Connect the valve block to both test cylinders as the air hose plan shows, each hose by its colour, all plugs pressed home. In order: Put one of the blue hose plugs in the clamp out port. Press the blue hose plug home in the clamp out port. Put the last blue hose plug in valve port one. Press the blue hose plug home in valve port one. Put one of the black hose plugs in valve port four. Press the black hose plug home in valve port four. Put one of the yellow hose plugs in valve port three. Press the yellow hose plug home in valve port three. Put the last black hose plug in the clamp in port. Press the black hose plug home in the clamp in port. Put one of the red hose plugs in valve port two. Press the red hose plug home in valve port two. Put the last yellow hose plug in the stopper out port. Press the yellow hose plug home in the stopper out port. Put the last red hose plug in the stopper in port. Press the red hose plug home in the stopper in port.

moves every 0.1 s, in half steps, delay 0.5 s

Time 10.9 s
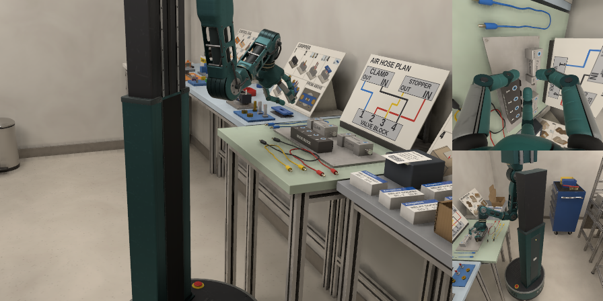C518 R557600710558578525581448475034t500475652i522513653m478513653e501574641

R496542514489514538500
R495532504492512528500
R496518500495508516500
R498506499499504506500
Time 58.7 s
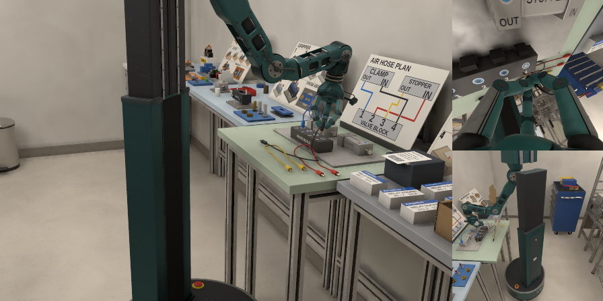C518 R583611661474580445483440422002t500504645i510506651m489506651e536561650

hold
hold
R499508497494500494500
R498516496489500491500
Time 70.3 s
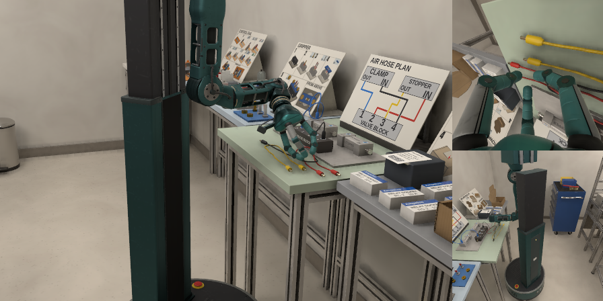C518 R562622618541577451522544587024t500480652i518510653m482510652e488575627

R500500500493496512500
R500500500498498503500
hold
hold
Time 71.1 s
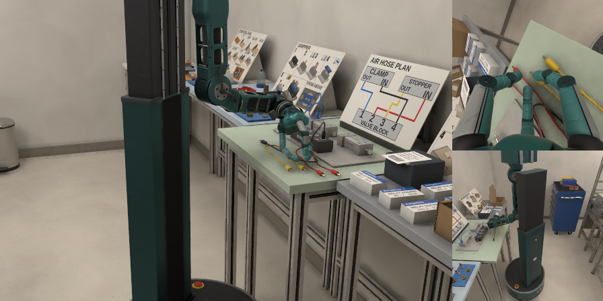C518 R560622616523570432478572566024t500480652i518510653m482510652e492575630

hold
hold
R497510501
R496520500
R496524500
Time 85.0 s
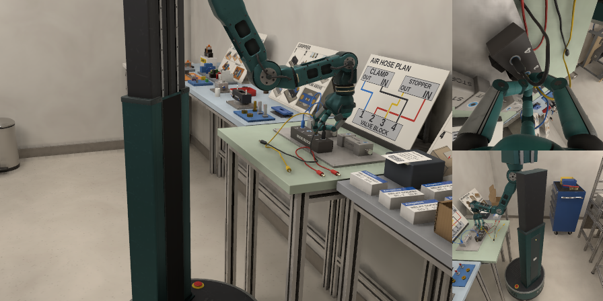C518 R581616666459584535435445553001t500504645i510506653m490506652e531566639

hold
hold
R500500500500500500500
hold
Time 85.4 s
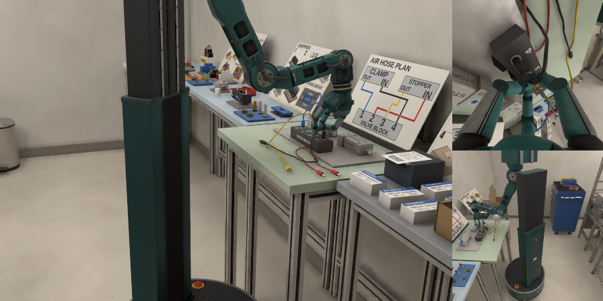C518 R581616666462586533433450554001t500504645i510506653m490506652e529567640

hold
hold
hold
R500502500t500513490i465480468m533481471
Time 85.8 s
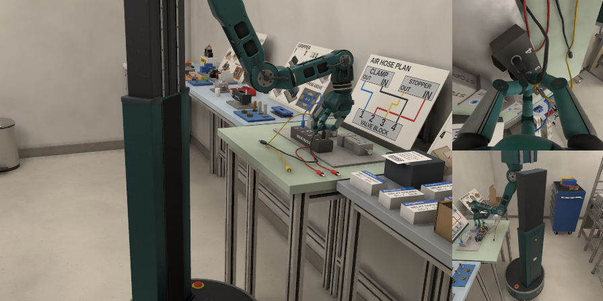C518 R581616666462586533433450554001t500504645i510506653m490506652e529567640

R499506502498502499500t500499499i479488485m519489486
R499508502t500485506i498499497m502499498
R499508502498500499500t500480507i504502500m496502501
Ri505503500m496503501
Rm495503501
Ri504502501
Ri502501500m499500500
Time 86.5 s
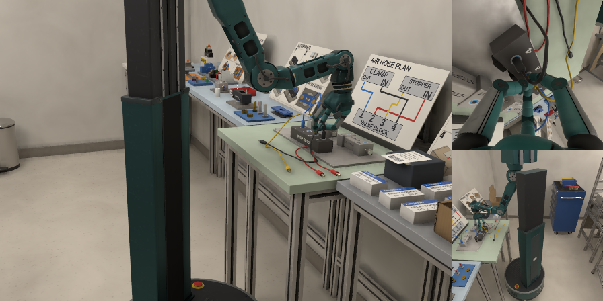C518 R581616666462587533433450555001t500502646i510506653m490506652e529567640

Rt500497501i499500500
Rt500497501
R499498502494500494500
R495492504484500483500t500496502
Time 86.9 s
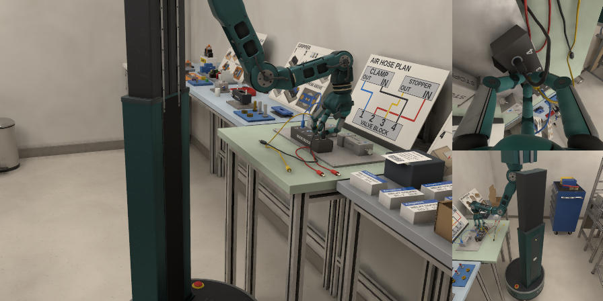C518 R581617666462587532433450555014t500486651i514508652m486508652e528567640

R491486506480500476500
R490484508479500473500t500499501
R490484508479500473500t500501500
R490486508478500475500t500502499
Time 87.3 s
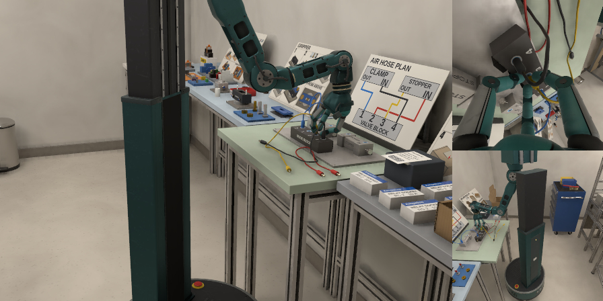C518 R581617666462587532432451555016t500486651i515508653m485509652e528567640

R493488508478500475500
R493488508478500475500
R494490506484500481500
R496494502
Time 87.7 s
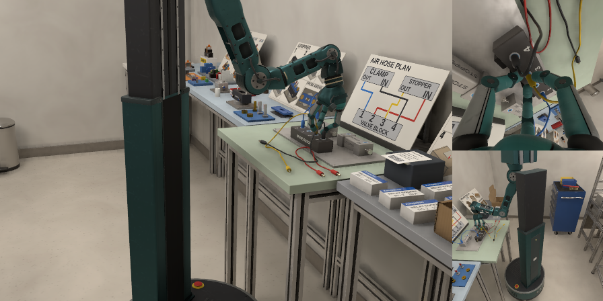C518 R580614667476595520426469560018t500482653i515508653m485508652e522570642

hold
hold
hold
Rt500505500i495497500m504498500
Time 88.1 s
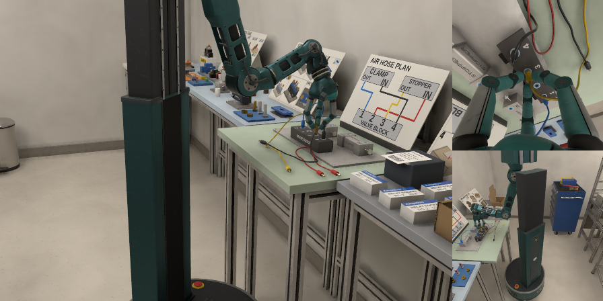C518 R579612668495600505423493563016t500484652i514508653m485508652e514572643

hold
Rt500505500m504498500
Rt500505500i495497500m504497500
Rt500505500i495497500m504497500
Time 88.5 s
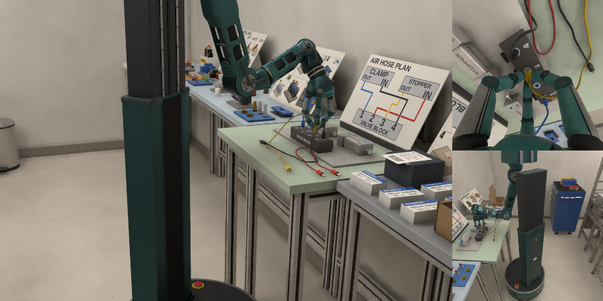C518 R579611668499600502423498563016t500484652i514508653m485508652e513572643

Rt500505500i499499500m505497500
Rt500502499i496498498m503498499
Rt500507496i490494494m509495495
Ri489494494m509495494
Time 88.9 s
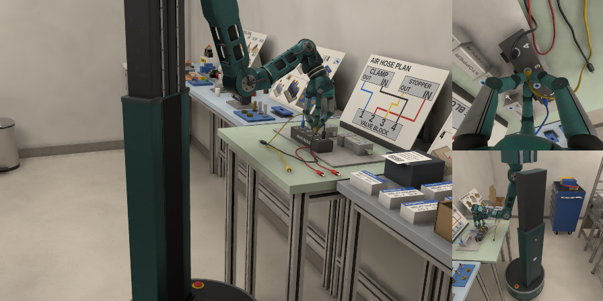C518 R579611668499600502423498563007t500489652i510506653m489506652e513572643

R500500500t500507497m509495495
hold
hold
R500506500
R500514500
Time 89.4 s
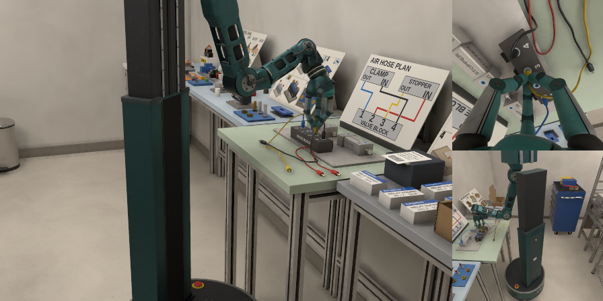C518 R579611668499600502423498563001t500492653i508505653m491505653e513572643

R500522500
R501528498
R501528498
hold
R500514500i490494495
R500506500
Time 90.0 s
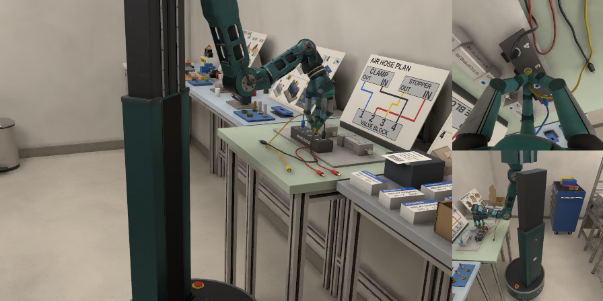C518 R579611668499600502423498563001t500493653i508505653m491505653e513572643

R500500500
R500498500
R500496500
hold
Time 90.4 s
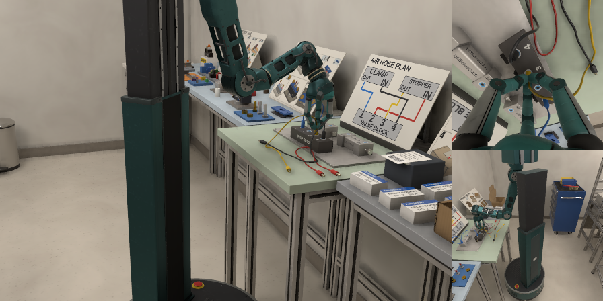C518 R579613668500600502423498563001t500493652i508505653m491505653e513572643

hold
hold
hold
hold
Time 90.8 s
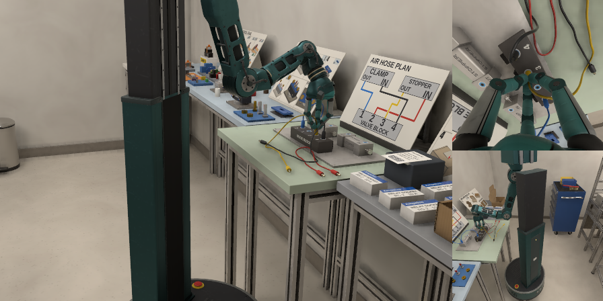C518 R579612668498600502423498563001t500493653i508505653m491505653e513572643

R502496501
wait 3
Rt500504498i493496496m507496496
Rt500497499i500500498m500500498
Rt500489500i508504499m493504499
Rt500487500i509505499m491505499
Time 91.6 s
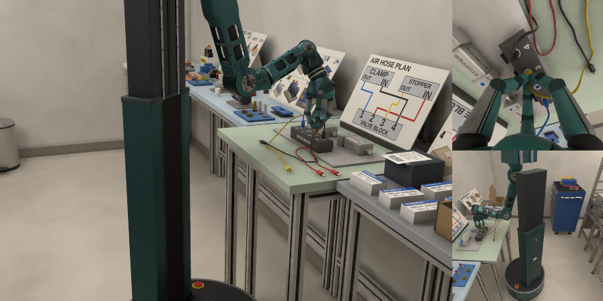C518 R579612668499600501423498563001t500493653i508504653m491505653e513572643

Ri510506500m491505501
Ri506503501m495503501
Rt500499500i502501500
hold
R498496499
R498486499
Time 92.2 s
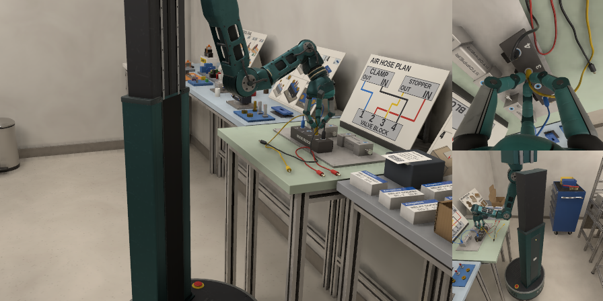C518 R579612668499600502423498563013t500484652i513507652m487507652e513572643

R500472500
R500458500
R498444496510512495500
R494438491530530485500
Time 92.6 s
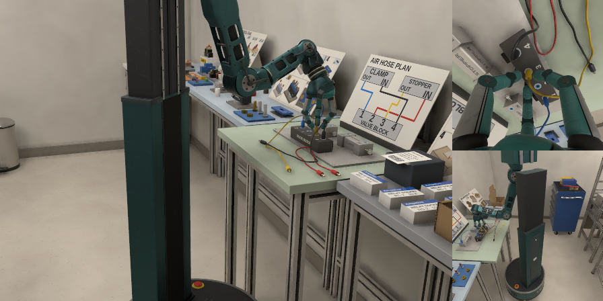C518 R579612668499600502423498563024t500480653i518510652m482510653e513572643

R478448486547546484500
R462466486556554489500
R450488490558560498500
R442510500557562507500
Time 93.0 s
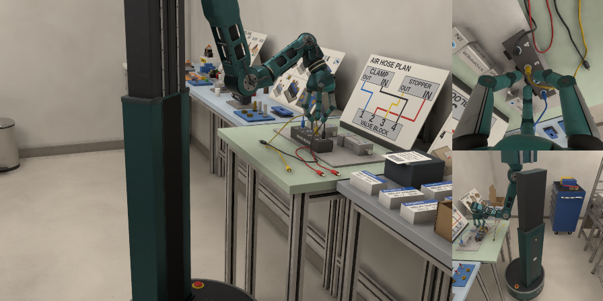C518 R579605668499600502423498564024t500480653i518510652m482510653e514571644

R441526509555562517500
R444534515553564525500
R449536518548564529500
R451536519545564534500
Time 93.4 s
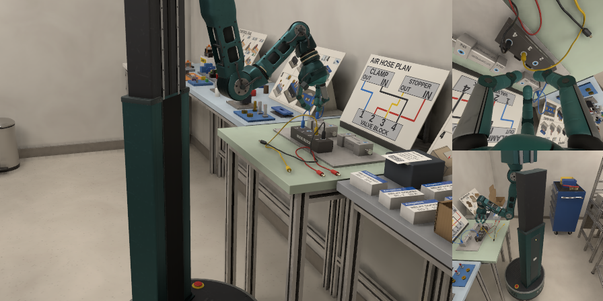C518 R574595666515593533448479583024t500480653i518510652m482510653e509574638

R458536519542564539500
R462534519537564543500
R468532518533564546500
R471532517531564549500
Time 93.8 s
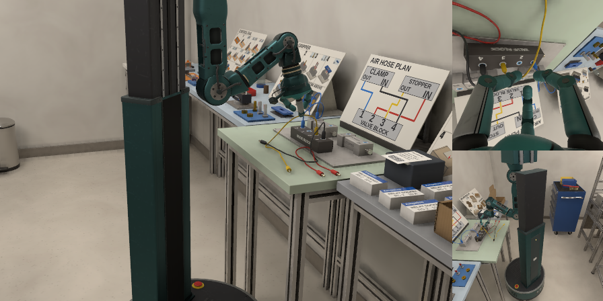C518 R562600669526577558493442581024t500480653i518510652m482510653e493575630

R473530517529562553500
R477528514525560555500
R478524513521560557500
R479520511520558559500
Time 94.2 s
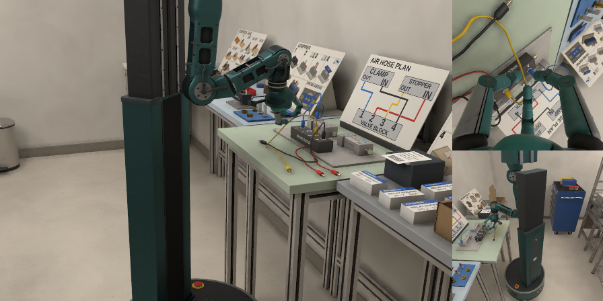C518 R553607673534568565545428553024t500480653i518510652m482510653e482575627

R480518509518556563500
R481518507517554564500
R482516506515552568500
R482512503514550569500
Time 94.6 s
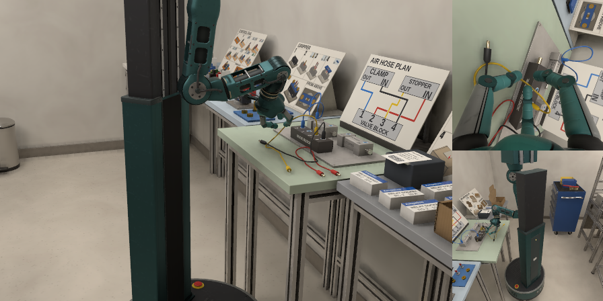C518 R548613677537570561584447510024t500480653i518510652m482510653e479574626

R479512499514546569500
R479514496513544571500
R482512496514542574500
R483512497514540574500
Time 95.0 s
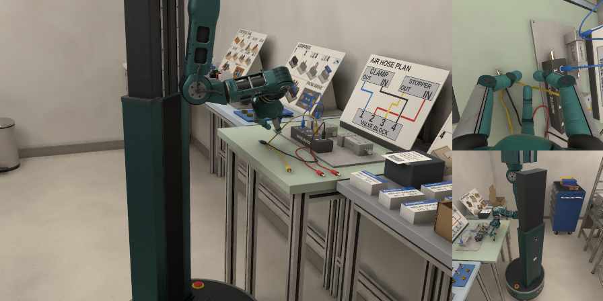C518 R543618679525578557593497463024t500480653i518510652m482510653e480574628

R486512496513534567500
R492510498511526556500
R497506498507518542500
R499504497506512529500
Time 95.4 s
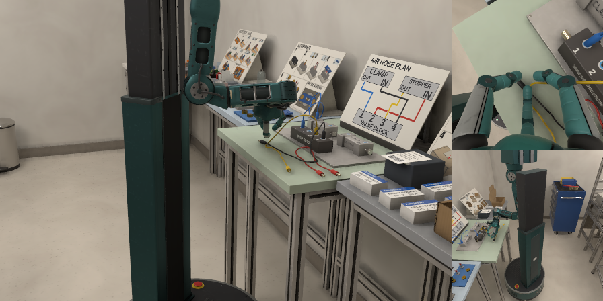C518 R539620678505581559570539440024t500480653i518510652m482510653e482575629

R501502498502506515500
R500502500501502505500
hold
R500500500
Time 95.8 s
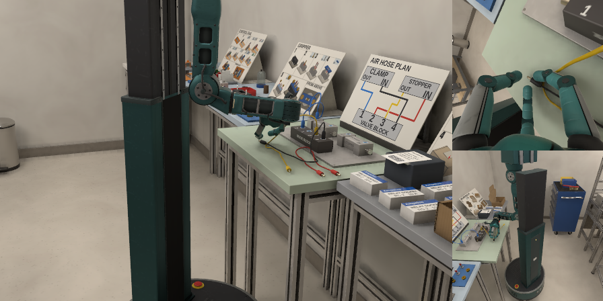C518 R536622678482572567527569433024t500480653i518510652m482510653e487575630

hold
R498506499
R498518499500502500500
R498524499
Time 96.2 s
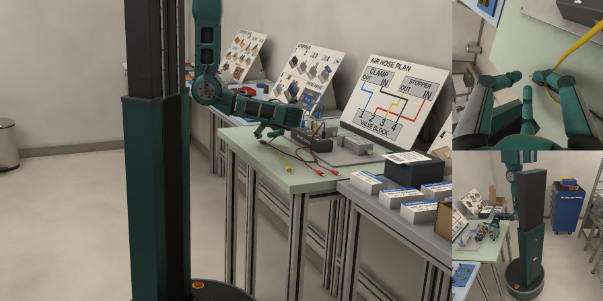C518 R536622678479569569520572434024t500480653i518510652m482510653e488575630

R498524499
R500518500
R501512498
R501506498
R500502500
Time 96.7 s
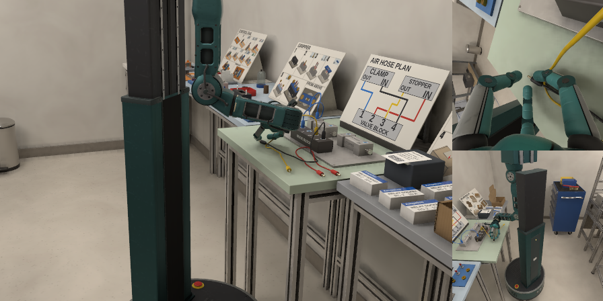C518 R535625678480569569519572434024t500480653i518510652m482510653e489575630

hold
hold
Ri500500501
hold
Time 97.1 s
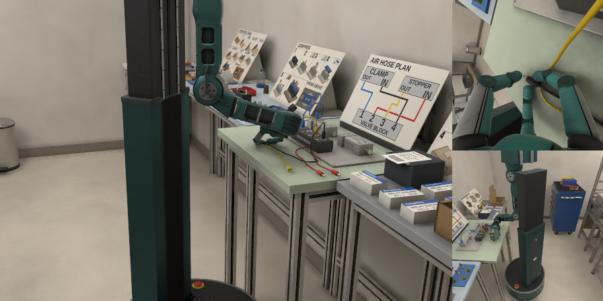C518 R535628678480569569520572434024t500480653i518510652m482510653e490575630

hold
R500502500
Ri501500500
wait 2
Rt500504500i497498500m503498500
Rt500505500i496498500m505497500
Rt500505500i496497500
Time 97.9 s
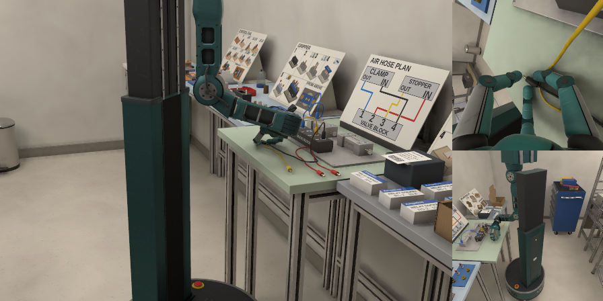C518 R535628678480569569520572434024t500480653i517510653m482510653e490575630

Rt500505500i495497500m505497500
Rt500505500i495497500m505497500
Rt500505500i500500499m501500500
Rt500505500m500500499
